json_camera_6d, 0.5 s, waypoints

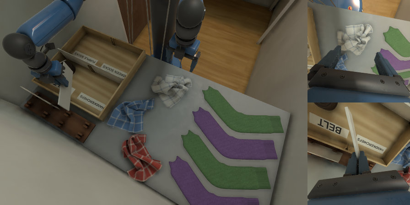R -389 -82 663, 4 38 93, 99 -12 1, 9. L 110 -162 628, 4 37 93, 87 44 -22, 94. Base. Camera 731, -4 -37 -93
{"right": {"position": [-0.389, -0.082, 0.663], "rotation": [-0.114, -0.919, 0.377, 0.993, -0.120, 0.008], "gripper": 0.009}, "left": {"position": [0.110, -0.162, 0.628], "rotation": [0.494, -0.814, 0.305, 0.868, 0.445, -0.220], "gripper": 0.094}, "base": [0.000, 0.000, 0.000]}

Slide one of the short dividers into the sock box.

{"right": {"position": [-0.394, -0.148, 0.697], "rotation": [0.462, -0.830, 0.312, 0.886, 0.416, -0.205], "gripper": 0.000}, "left": {"position": [0.110, -0.162, 0.628], "rotation": [0.494, -0.814, 0.306, 0.868, 0.445, -0.220], "gripper": 0.094}, "base": [0.000, 0.000, 0.000]}
